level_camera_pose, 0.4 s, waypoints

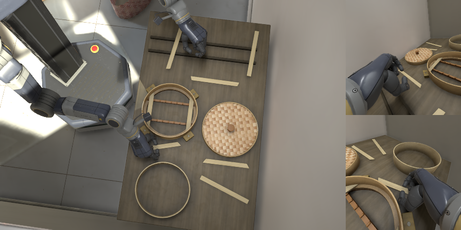R -76 1463 195, 49 87 9, 20 0 -98, 5, tips 18 32 106, 19 60 108, 6 44 68, -10 41 61, -21 40 55. L 68 1329 532, 7 86 -50, -77 36 52, 8, tips 18 -30 106, 18 -64 108, 6 -43 74, -10 -40 66, -21 -39 60. Base. Camera 1463, -1 98 22, 100 1 0
R481866299549587509520500402005t500500500i500500500m500500500r500500500l500500500 L517832383507586450423536552008t500500500i500500500m500500500r500500500l500500500 B500500500

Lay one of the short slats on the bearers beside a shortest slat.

R481834299549587509520500402002t500501499i500497499 Lt500501500
